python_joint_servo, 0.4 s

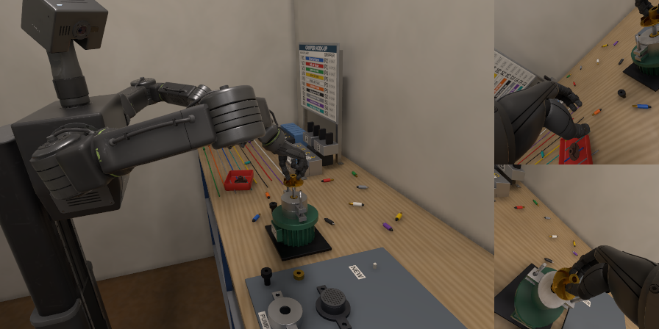R joints 104 19 -110 98 62 -67 89, 562 -4 217, 0 0 -100, 100 0 0, 13, tips 13 26 105, 20 51 105, 5 51 106, -8 36 47, -18 35 43. L joints 109 78 -109 133 60 -67 63, 452 273 240, 0 0 -100, -100 0 0, 32, tips 12 -17 104, 20 -61 105, 5 -62 105, -8 -34 56, -18 -33 50. Torso joints 832. Base. Camera 285 -818 604, 17 91 -37, 97 -22 -9
right.servo_j([1.816, 0.325, -1.927, 1.715, 1.082, -1.178, 1.557])
right.gripper.move(0.013)
right.move_thumb(0.013, 0.026, 0.105)
right.move_index(0.020, 0.051, 0.105)
right.move_middle(0.005, 0.051, 0.106)
right.move_ring(-0.008, 0.036, 0.047)
right.move_little(-0.018, 0.035, 0.043)
left.servo_j([1.902, 1.358, -1.904, 2.325, 1.049, -1.171, 1.091])
left.gripper.move(0.032)
left.move_thumb(0.012, -0.017, 0.104)
left.move_index(0.020, -0.061, 0.105)
left.move_middle(0.005, -0.062, 0.105)
left.move_ring(-0.008, -0.034, 0.056)
left.move_little(-0.018, -0.033, 0.050)
torso.move(0.832)
base.move(0.000, 0.000, 0.000)

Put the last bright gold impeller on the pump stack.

right.servo_j([1.766, 0.306, -1.977, 1.701, 1.012, -1.136, 1.611])
right.gripper.move(0.001)
right.move_thumb(0.014, 0.042, 0.100)
right.move_index(0.018, 0.044, 0.102)
right.move_middle(0.005, 0.042, 0.102)
right.move_ring(-0.008, 0.036, 0.046)
right.move_little(-0.018, 0.034, 0.044)
left.servo_j([1.902, 1.358, -1.904, 2.324, 1.050, -1.171, 1.091])
left.move_thumb(0.013, -0.017, 0.104)
left.move_little(-0.018, -0.033, 0.049)
